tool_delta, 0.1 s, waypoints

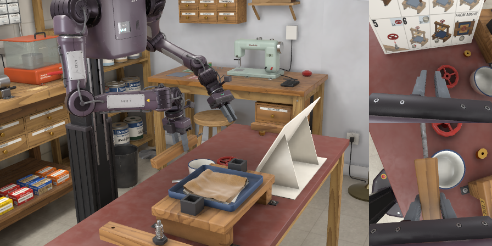R -35 628 1687, 15 99 7, 73 -7 -68, 34. L 177 577 1865, 45 76 -46, -71 0 -70, 16. Base. Camera 1476, -1 30 95, 100 4 0

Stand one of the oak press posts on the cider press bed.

R482536467494507517466 L500500500500499500500 B500500500
